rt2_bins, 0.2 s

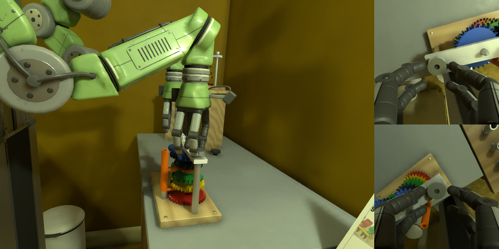R 321 -153 184, 0 0 -100, -62 -79 0, 34, tips 18 -25 146, 18 25 146, -18 25 147, -18 -25 146. L 338 73 183, 0 0 -100, -35 -94 0, 35, tips 19 26 146, 18 -25 146, -18 -25 146, -18 24 146. Base. Camera 146 -605 335, 33 92 -20, 94 -33 5

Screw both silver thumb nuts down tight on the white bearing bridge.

0 129 128 128 128 128 127 216 128 132 128 128 122 128 128 125 128 128 131 128 128 128 128 128 128 127 213 128 122 128 128 134 128 128 131 128 128 125 128 128 128 128
